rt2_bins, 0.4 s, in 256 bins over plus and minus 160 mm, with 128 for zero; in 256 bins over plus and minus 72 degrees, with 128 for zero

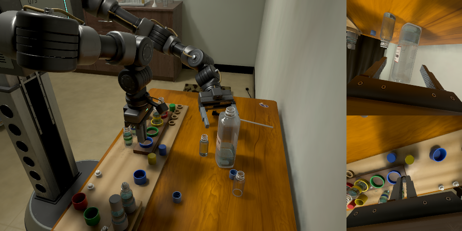R 493 -145 84, 0 1 -100, 1 -100 -1, 11. L 728 -36 114, 41 -85 -32, 90 43 0, 90. Base. Camera 794 -728 590, -26 79 -55, 95 31 -2

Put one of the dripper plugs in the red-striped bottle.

0 125 183 172 128 128 128 239 128 128 128 128 128 128 46 128 128 128
